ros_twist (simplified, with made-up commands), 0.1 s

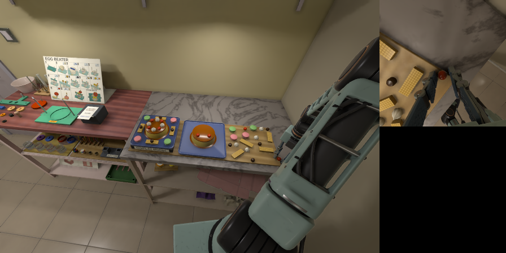R 366 -371 33, -1 1 -100, -81 -59 0, 29. Base. Camera 0 127 694, 69 -7 -72, -10 -99 0

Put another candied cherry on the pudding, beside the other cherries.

twist: {linear: {x: 0.000, y: 0.000, z: 0.000}, angular: {x: 0.00, y: 0.00, z: 0.00}}
gripper: {position: 0.019}
cmd_vel: {linear: {x: 0.000, y: 0.000}, angular: {z: 0.00}}
